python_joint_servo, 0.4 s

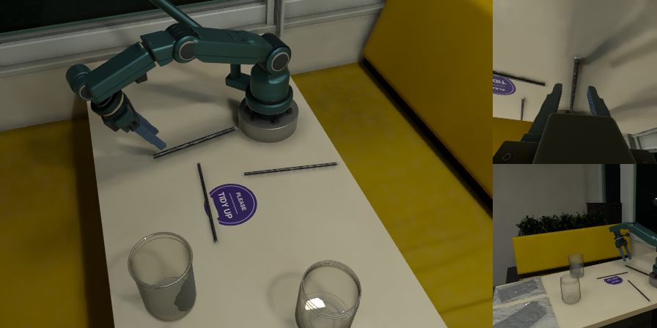R joints 31 59 48 2 103 4, 224 -174 62, -41 29 -86, -58 -82 0, 40. Camera 795 354 789, -60 -31 -74, -46 89 0
arm.servo_j([0.547, 1.036, 0.842, 0.038, 1.789, 0.065])
arm.gripper.move(0.040)

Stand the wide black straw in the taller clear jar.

arm.servo_j([0.556, 1.029, 0.981, 0.036, 1.656, 0.060])
arm.gripper.move(0.035)
